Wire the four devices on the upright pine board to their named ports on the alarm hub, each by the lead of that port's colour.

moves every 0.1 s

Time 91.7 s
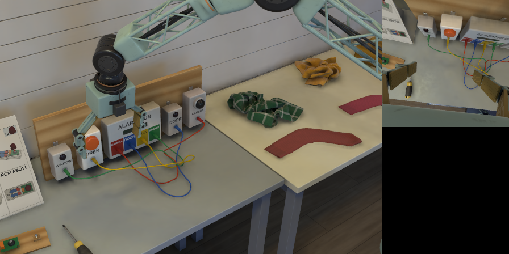C534 R434730562490599514581500559176e546591535

hold
hold
hold
hold
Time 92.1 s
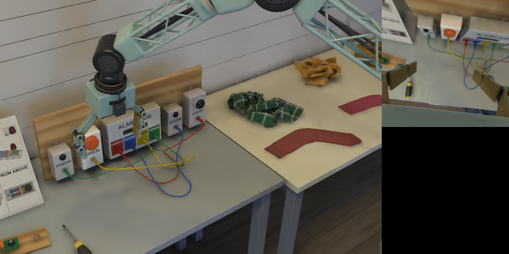C534 R434730562490599514581500559176e546591535

done
